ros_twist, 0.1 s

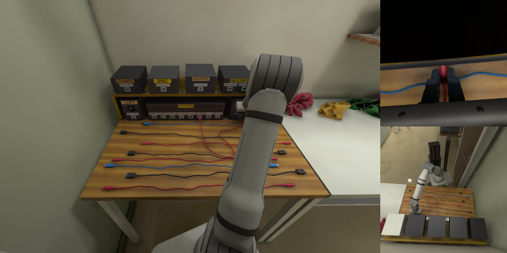R 553 -405 818, 35 -14 -93, -35 -94 0, 11. Base. Head -21 41. Camera 2 119 1359, 70 -27 -66, -36 -93 0

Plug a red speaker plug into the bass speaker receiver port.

twist: {linear: {x: 0.000, y: 0.000, z: 0.000}, angular: {x: 0.00, y: 0.00, z: 0.00}}
gripper: {position: 0.024}
cmd_vel: {linear: {x: 0.000, y: 0.000}, angular: {z: 0.00}}
head: {pan: 0.00, tilt: 0.00}
